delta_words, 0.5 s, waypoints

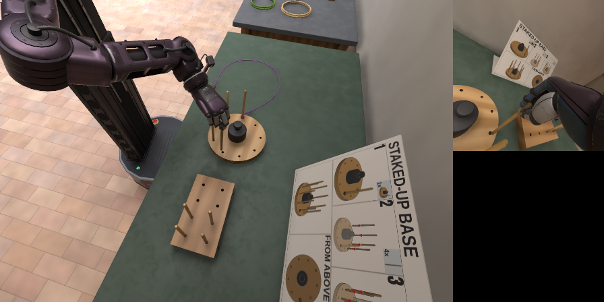R -9 459 363, 16 97 -18, 65 -24 -73, 0, tips 13 31 104, 20 44 105, 6 44 105, -8 34 51, -18 34 46. Base. Camera 628, 1 86 52, 100 -1 0

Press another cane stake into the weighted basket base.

R right 5 down 12 close 1t500504499i499497499m500498499r500499501l500500500 B500500500
